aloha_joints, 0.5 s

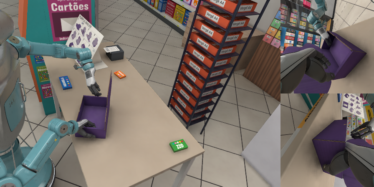R joints 38 35 -44 123 26 -62 -35, 527 -109 21, 67 -16 -72, 20 98 -3, 5, tips 11 37 123, 20 56 124, 5 58 124. L joints 67 43 -48 113 72 -67 -46, 547 123 120, 50 -2 -86, 4 100 0, 26, tips 15 -27 125, 22 -67 125, 4 -67 125. Torso joints 202. Base. Camera 567 -792 897, 19 74 -64, 98 -13 13
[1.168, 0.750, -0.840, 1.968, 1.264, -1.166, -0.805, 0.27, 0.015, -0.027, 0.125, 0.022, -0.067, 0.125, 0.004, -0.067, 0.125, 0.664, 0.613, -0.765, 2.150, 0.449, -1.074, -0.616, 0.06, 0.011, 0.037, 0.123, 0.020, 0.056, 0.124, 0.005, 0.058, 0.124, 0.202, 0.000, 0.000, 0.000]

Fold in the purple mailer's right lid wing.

[1.170, 0.748, -0.839, 1.968, 1.263, -1.167, -0.803, 0.27, 0.015, -0.027, 0.125, 0.022, -0.068, 0.125, 0.004, -0.067, 0.125, 0.651, 0.621, -0.770, 2.155, 0.417, -1.058, -0.624, 0.00, 0.017, 0.048, 0.119, 0.020, 0.050, 0.121, 0.005, 0.055, 0.123, 0.201, 0.000, 0.000, 0.000]
